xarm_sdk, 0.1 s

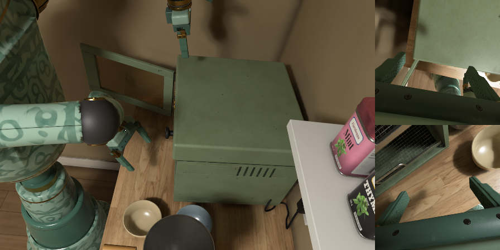R 363 26 1061, 54 -14 -83, -31 -95 -5, 110. L 479 270 1336, 20 3 -98, 3 -100 -2, 110. Camera 488 -519 1854, 2 66 -75, 99 6 9
right.set_servo_cartesian([362.8, 26.4, 1061.3, -176.9, -33.8, -19.9])
right.set_gripper_position(850)
left.set_servo_cartesian([479.1, 270.3, 1335.9, -178.8, -11.5, 1.5])
left.set_gripper_position(850)

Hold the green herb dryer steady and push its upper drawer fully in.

finish()
